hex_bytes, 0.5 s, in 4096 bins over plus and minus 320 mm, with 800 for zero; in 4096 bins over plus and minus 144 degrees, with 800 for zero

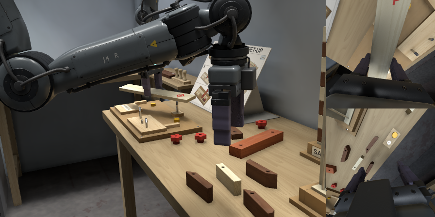R 110 223 636, 0 100 0, -41 0 -91, 94. L -58 309 1392, 3 100 8, -66 8 -75, 56. Base. Camera 1222, -2 27 96, 100 6 0

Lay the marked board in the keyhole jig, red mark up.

8008008008008008000007EA82E8C5817819956810800800800
